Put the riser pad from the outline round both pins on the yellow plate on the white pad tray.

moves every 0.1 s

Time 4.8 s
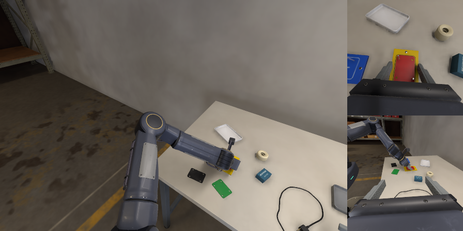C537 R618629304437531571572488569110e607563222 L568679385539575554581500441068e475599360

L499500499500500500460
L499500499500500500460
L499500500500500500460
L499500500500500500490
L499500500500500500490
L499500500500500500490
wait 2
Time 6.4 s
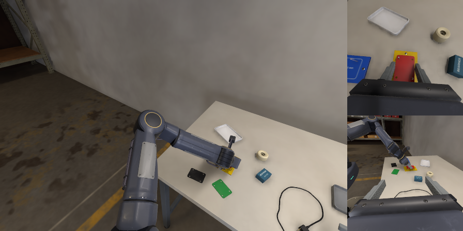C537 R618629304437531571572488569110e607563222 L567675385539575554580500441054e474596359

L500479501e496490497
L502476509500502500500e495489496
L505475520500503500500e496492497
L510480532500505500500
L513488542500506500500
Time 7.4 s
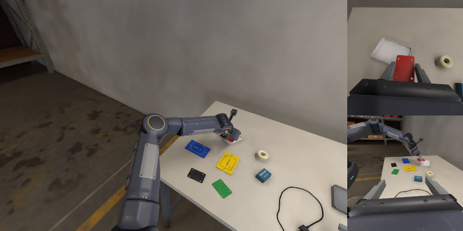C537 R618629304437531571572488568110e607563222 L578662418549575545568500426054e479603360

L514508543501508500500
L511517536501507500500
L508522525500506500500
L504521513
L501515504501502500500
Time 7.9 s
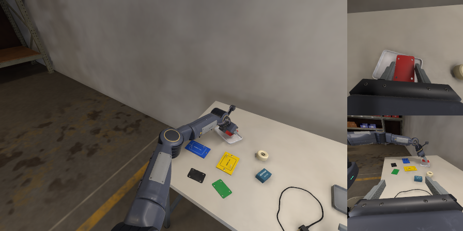C537 R618629304437531571572488568110e607563222 L583671434554575538559499419054e492620360

L499507500
hold
hold
L500499499
hold
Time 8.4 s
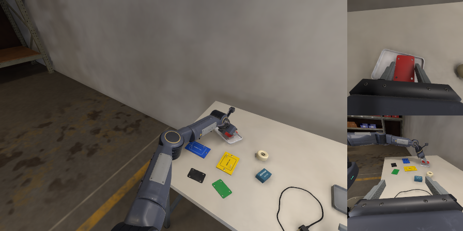C537 R618629304437531571572488569110e607563222 L583673435554575539558500419054e493621360

hold
hold
L500505499
L501511499499499499500
L501513499
L500511499
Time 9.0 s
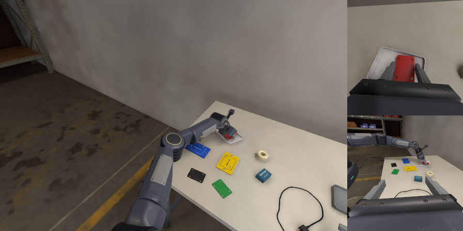C537 R618629304437531571572488569110e607563222 L584677434554575538559499419054e494624360

L499508499
L499505499
hold
L499500499
hold
hold
L499500499500500500510
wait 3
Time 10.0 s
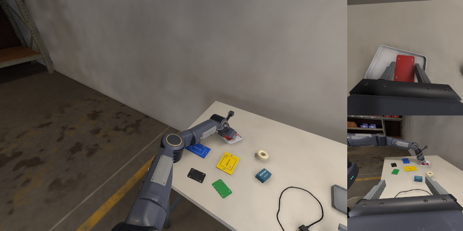C537 R618629304437531571572488569110e607563222 L584679435554574539559500419054e494625360

hold
hold
L499496499
L499489499
L498477498
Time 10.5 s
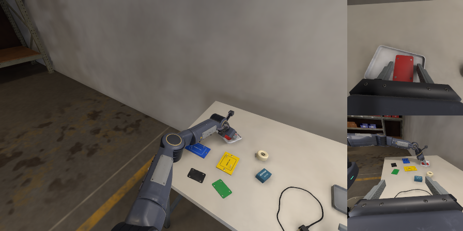C537 R618629304437531571572488569110e607563222 L584678434554575539559499419064e493624360

L495465496
L488459491500500500540
L482460486500500500540
L478464484500500500540
L478469484500500500540
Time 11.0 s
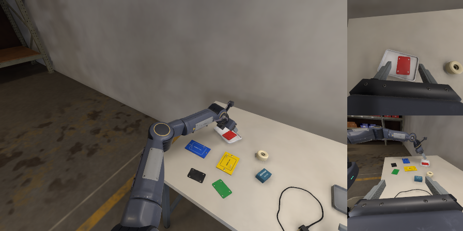C537 R618629304437531571572488569110e607563222 L577659430554574539559500419082e481610361

L482477487500500500528
L488485490
L494492494
hold
hold
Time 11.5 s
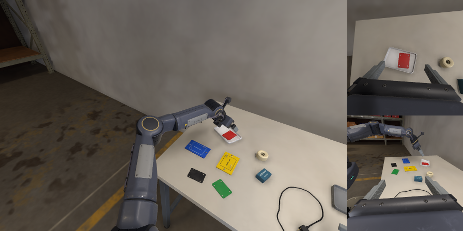C537 R618629304437531571572488569110e607563222 L572652426554574539559500419110e474604361

hold
hold
L499499499
hold
hold
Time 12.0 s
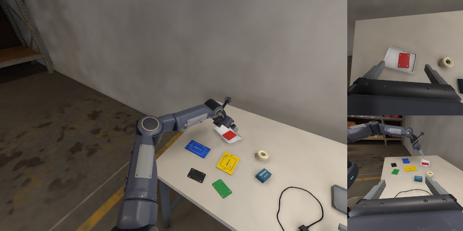C537 R618629304437531571572488569110e607563222 L572652426554574539559500419110e473604361

hold
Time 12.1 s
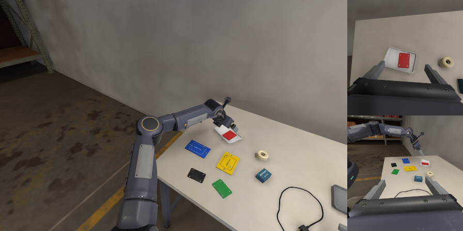C537 R618629304437531571572488569110e607563222 L572652426554574539559500419110e473604361

hold
hold
hold
hold
hold
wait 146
done
